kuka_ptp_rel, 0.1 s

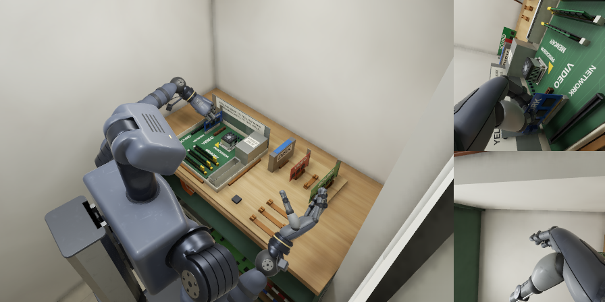R joints -20 4 2 139 113 -6 16, 421 -193 341, 44 58 68, 82 -56 -5, 96, tips 15 -12 123, 21 106 124, 4 106 125, -13 107 122, -28 104 102. L joints 40 59 -28 61 109 -76 -115, 583 472 90, 50 -5 -87, -3 100 -7, 0, tips 13 -41 123, 23 -55 125, 6 -55 126, -11 -43 56, -22 -42 51. Torso joints 683. Base. Camera -82 -491 1088, 43 55 -72, 78 -63 -2

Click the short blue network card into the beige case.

R: PTP_REL {A1 -0.07, A2 -0.12, A3 0.10, A4 0.02, A5 0.04, A6 -0.16, A7 -0.04}
L: PTP_REL {A1 -0.23, A2 0.14, A3 0.09, A4 0.31, A5 0.08, A6 0.11, A7 0.10}
L: GRIP(4.2)
L: SET_thumb({thumb_x -0.8, thumb_y 1.1, thumb_z 0.1})
L: SET_index({index_x 0.0, index_y -1.0, index_z 0.1})
L: SET_middle({middle_x 0.4, middle_y -1.1, middle_z 0.1})
